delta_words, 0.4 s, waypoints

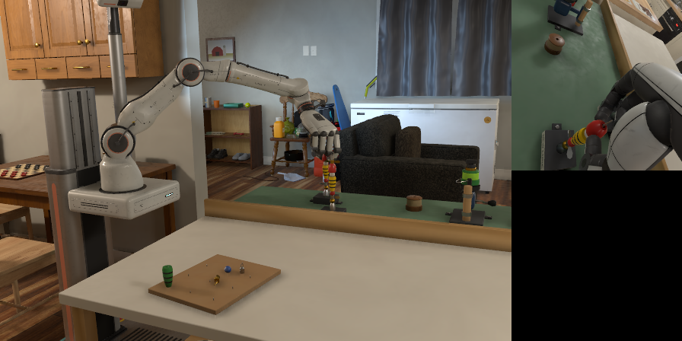R 244 377 1882, -1 100 0, 55 0 -83, 10, tips 25 43 154, 25 86 157, 9 62 94, -14 59 84, -31 57 76. Base. Camera 535, -1 21 98, 100 3 0

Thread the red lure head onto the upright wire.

R down 1 near 2 close 10t499503499i501497499m500500500r500499500l501500500 B500500500
